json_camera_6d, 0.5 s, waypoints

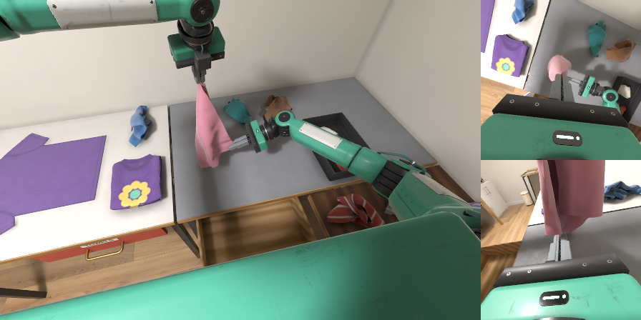R -31 -52 761, -92 37 12, -24 -79 57, 2. L -107 -216 539, -14 29 95, 91 -33 24, 2. Base. Head -12 54. Camera 1508, 0 -58 -81
{"right": {"position": [-0.031, -0.052, 0.761], "rotation": [-0.301, -0.495, -0.815, -0.240, -0.788, 0.567], "gripper": 0.002}, "left": {"position": [-0.107, -0.216, 0.539], "rotation": [-0.383, -0.897, 0.221, 0.913, -0.331, 0.239], "gripper": 0.002}, "base": [0.000, 0.000, 0.000], "head": [-0.211, 0.942]}

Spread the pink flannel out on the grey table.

{"right": {"position": [-0.002, -0.060, 0.738], "rotation": [-0.417, -0.440, -0.795, -0.238, -0.791, 0.563], "gripper": 0.003}, "left": {"position": [-0.117, -0.200, 0.531], "rotation": [-0.516, -0.806, 0.289, 0.855, -0.467, 0.223], "gripper": 0.003}, "base": [0.000, 0.000, 0.000], "head": [-0.212, 0.942]}
